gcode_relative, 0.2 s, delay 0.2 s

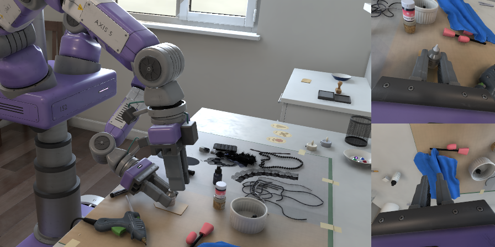R 604 -353 192, 23 -1 -97, -5 100 -2, 17. L 521 -189 29, 92 -10 -37, -10 -99 0, 23. Camera 803 -905 549, -31 87 -38, 93 35 6

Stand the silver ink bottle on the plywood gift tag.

T1 G91 G1 X0.0 Y0.1 Z0.0
T2 G91 G1 X0.0 Y0.0 Z0.0 A0.0 B0.0 C0.0 S41.9
